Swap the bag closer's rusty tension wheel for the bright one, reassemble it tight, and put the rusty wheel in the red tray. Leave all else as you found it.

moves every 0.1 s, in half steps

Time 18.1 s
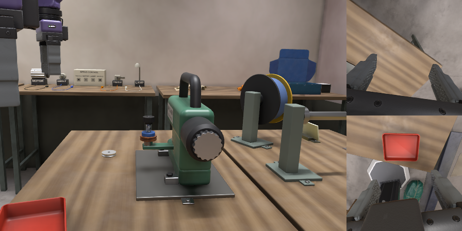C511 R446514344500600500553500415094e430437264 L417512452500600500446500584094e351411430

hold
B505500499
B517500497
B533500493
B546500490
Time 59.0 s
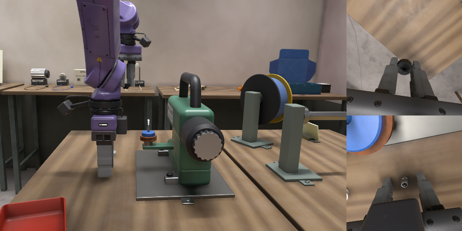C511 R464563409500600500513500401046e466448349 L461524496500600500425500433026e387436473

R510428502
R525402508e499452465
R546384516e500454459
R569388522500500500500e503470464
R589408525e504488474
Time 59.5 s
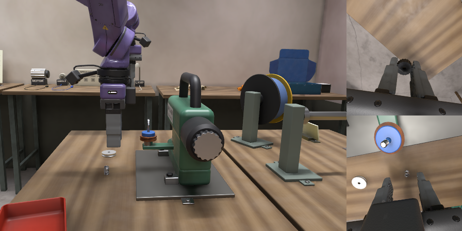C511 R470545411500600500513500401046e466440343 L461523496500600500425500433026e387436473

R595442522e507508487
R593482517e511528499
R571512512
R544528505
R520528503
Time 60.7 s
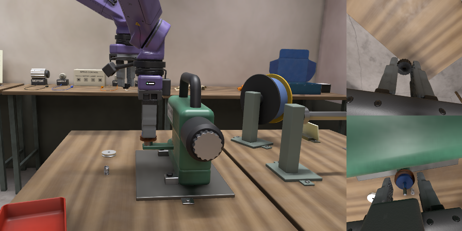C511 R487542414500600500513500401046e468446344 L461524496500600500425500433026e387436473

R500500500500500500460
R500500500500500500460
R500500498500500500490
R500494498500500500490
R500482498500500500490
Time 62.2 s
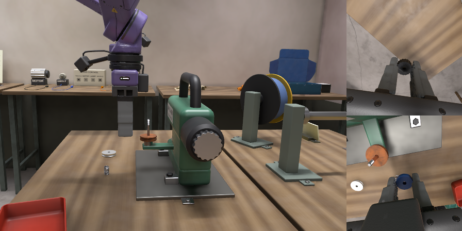C511 R475542402500600500513500401029e467437334 L461523496500600500425500433026e387436473

R481630454e520552511
R486618465e516552519
R489594479e512548519
R495568488
R497542495
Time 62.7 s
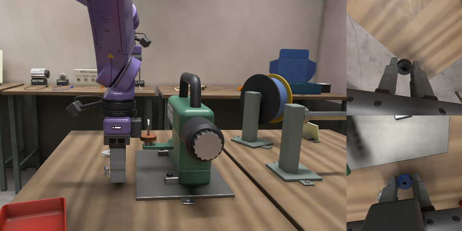C511 R473562396500600500513500401029e470447337 L461524496500600500425500433026e387436473

hold
R500508500
hold
hold
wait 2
R500500500500500500525
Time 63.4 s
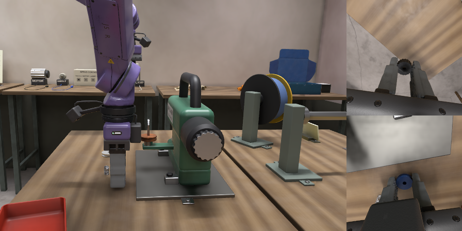C511 R473564396500600500513500401029e470448338 L461524496500600500425500433026e387436473

hold
hold
hold
R500494500
R500482500
R500456506
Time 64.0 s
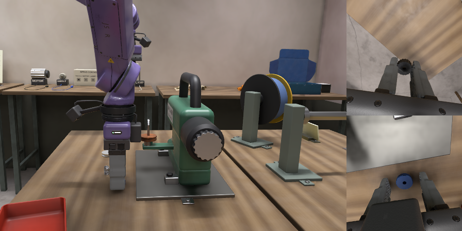C511 R473563396500600500513500401054e470448338 L461524496500600500425500433026e387436473

R502428515
R505406538e488458491
R508394566e483464508
R520402584e483480525
R540418585e487496534
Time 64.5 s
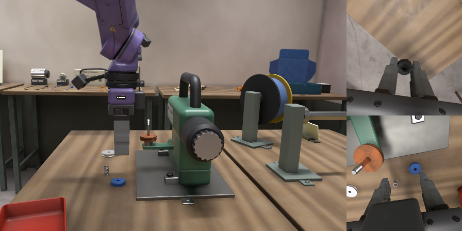C511 R474546404500600500513500401054e468441338 L461524496500600500425500433026e387436473

R559450569e496516532
R571484547e504534524
R564512525
R543528511
R522528504
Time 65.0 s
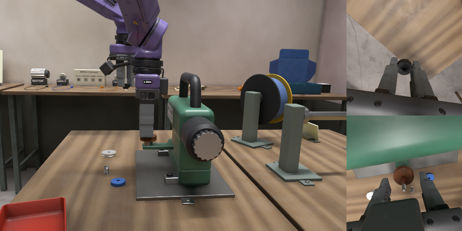C511 R485542414499600500513500401054e468446343 L461524496500600500425500433026e387436473

R506520501
hold
R500504500
hold
hold
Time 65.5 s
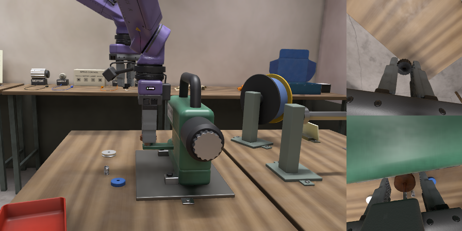C511 R487545414500600500513500401054e468448344 L461524496500600500425500433026e387436473

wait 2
R500500500500500500460
R500500500500500500460
R500500500500500500460
R498500500500500500490
R498492500500500500490
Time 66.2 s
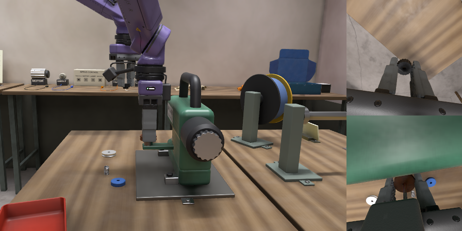C511 R487545414500600500513500401037e468448344 L461524496500600500425500433026e387436473

R498482500500500500490
R500464500
R500444500
R499430498
R495426495e493462478
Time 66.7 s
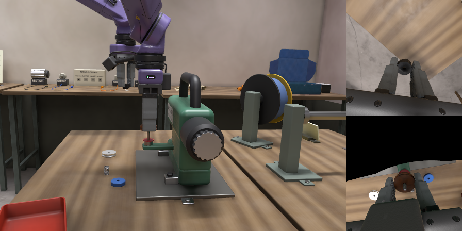C511 R487539414500600500513500401037e467443342 L461524496500600500425500433026e387436473

R484440483
R466462464
R446486437
R432506410e498458427
R429522391e500466418
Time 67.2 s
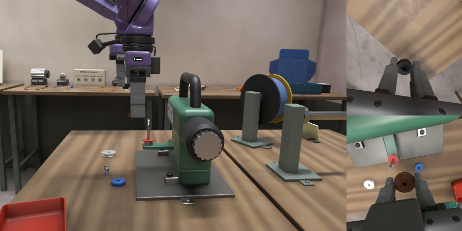C511 R481530408500600500513500401037e466435334 L461524496500600500425500433026e387436473

R432534379e500474411
R436542372e498480413
R436546370e495484414
R437546368e493488416
R439546369e490490417
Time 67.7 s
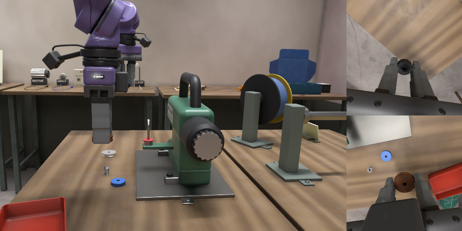C511 R468537384500600500513500401037e465430316 L461524496500600500425500433026e387436473

R439548369e490498419
R438550371e489504421
R440552379e491510430
R445554393e496516441
R456550414e501520457
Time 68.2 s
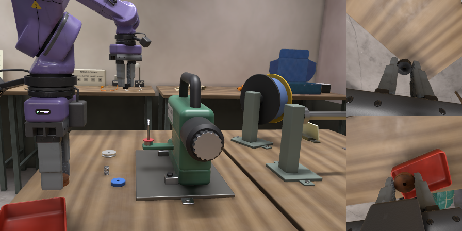C511 R455549356500600500513500401037e464431301 L461524496500600500425500433026e387436473

R466540440
R478526464 L500500500
R488514481
hold
hold
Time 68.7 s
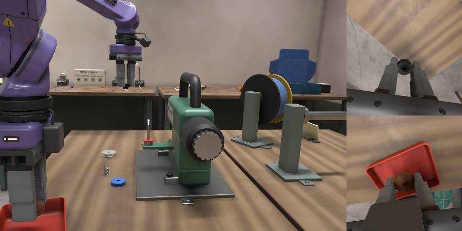C511 R450554348500600500513500401037e464434297 L461524496500600500425500433026e387436473

hold
hold
R500508500
R500518502
R500534502
R500544500
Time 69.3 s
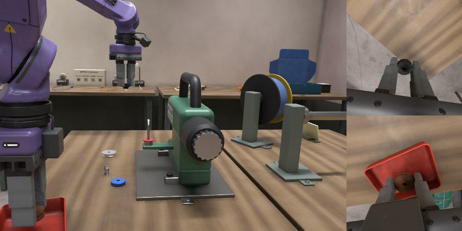C511 R450557348500600500513500401037e465436298 L461523496500600500425500433026e387436473

R500544500
R500536500
hold
hold
hold
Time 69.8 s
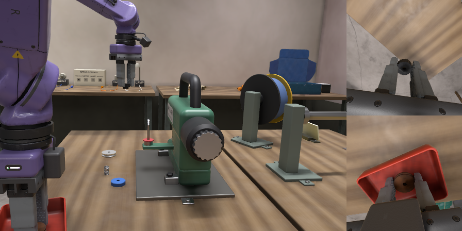C511 R451563348500600500513500401037e469441301 L461524496500600500425500433026e387436473

hold
hold
hold
R500500500500500500515
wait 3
R500494500
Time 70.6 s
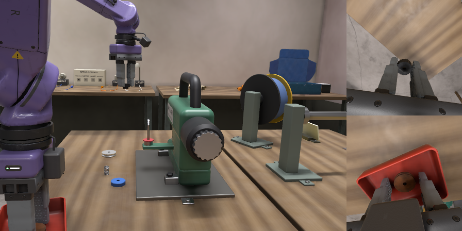C511 R450563348500600500513500401052e469441301 L461524496500600500425500433026e387436473

R498484500
R500462502
R500436506e471452476
R503430528
R504442559
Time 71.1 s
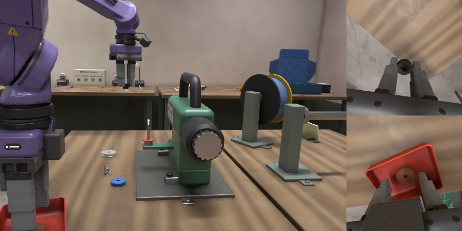C511 R451555349500600500513500401052e465434299 L461523496500600500425500433026e387436473

R507466593
R510484622e516498607
R509496643e518512622
R509500651e514522623
R508502655e508528622
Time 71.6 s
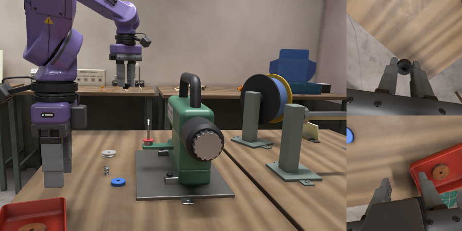C511 R453551372500600499513499401052e467433319 L461524496500600500425500433026e387436473

R506502654e501532616
R506502654e497538611
R508502655e491544607
R510502655e486548604
R510502655e481554600
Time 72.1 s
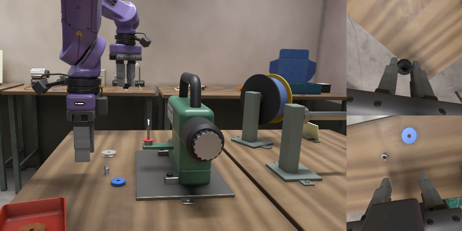C511 R455551403500600499513499401052e467441341 L461524496500600500425500433026e387436473

R510502655e475560599
R510502653e466564599
R510510645e461572597
R510524631e457578588
R507534601
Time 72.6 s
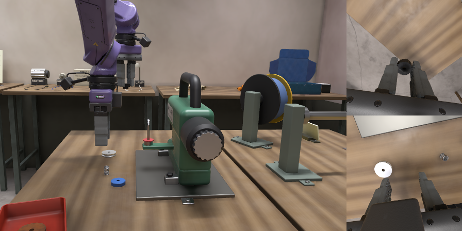C511 R457552430499600499513499401052e460454361 L461524496500600500425500433026e387436473

R505538567
R505532536
hold
hold
hold
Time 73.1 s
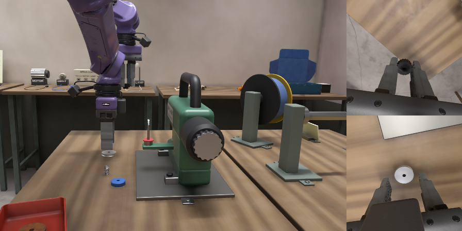C511 R458558441499600500513500401052e456462368 L461524496500600500425500433026e387436473

hold
hold
R502512499
R504522499
R502532499
R502534500
